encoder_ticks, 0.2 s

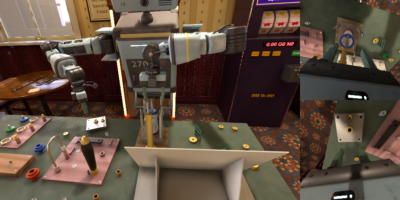R joints 106 81 -107 135 -106 76 -70, 314 -348 885, -1 -1 -100, 81 59 -1, 42. L joints 121 25 -97 116 97 -83 90, 387 58 1001, 0 0 -100, 0 100 0, 70. Torso joints 454. Base. Camera 1042 137 1346, -87 -13 -47, -12 99 -5
3257,2971,833,3587,844,2915,1254,42,3420,2329,942,3368,3147,1101,3078,70,454,0,0,2048

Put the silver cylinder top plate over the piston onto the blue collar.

3246,2917,768,3601,779,2876,1431,42,3445,2380,961,3396,3182,1077,3055,70,455,0,0,2048
